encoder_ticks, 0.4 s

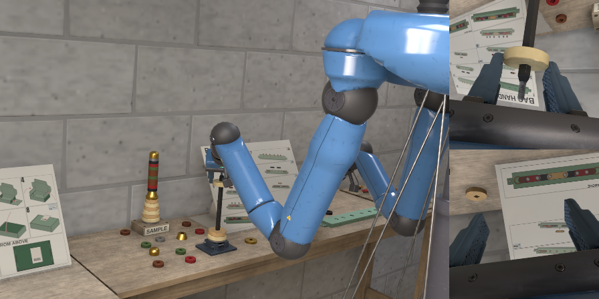R joints 29 2 120 19 -84 -25, 523 -380 129, 67 0 -74, 0 100 0, 94. L joints -2 12 123 30 -98 -29, 553 85 221, 50 -52 -70, 72 69 0, 50. Torso joints 617. Base. Camera -514 1198 622, 68 -71 -20, -71 -70 8
2381,2065,3417,2267,1093,1766,94,2021,2189,3451,2392,935,1716,50,617,0,0,2048

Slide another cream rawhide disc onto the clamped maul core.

2381,2065,3417,2266,1093,1766,94,2021,2104,3355,2389,1093,1626,45,617,0,0,2048
